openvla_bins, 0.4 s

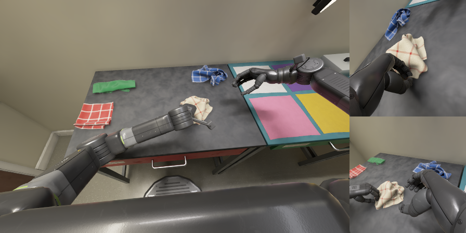R 285 -126 579, -71 60 38, -39 -78 50, 47, tips 15 16 124, 21 77 125, 4 78 126, -12 78 121, -27 80 109. L 72 19 650, 2 50 87, -32 83 -47, 1, tips 16 -41 122, 20 -57 124, 4 -57 124, -13 -54 122, -28 -56 110. Base. Head -5 56. Camera 1410, 0 -55 -84

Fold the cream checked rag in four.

128 128 128 128 128 128 123 128 128 128 128 128 128 128 128 128 128 128 128 128 128 128 126 109 106 131 138 124 0 128 128 128 128 128 128 128 128 128 128 128 128 128 128 128 128 128 128 128 128
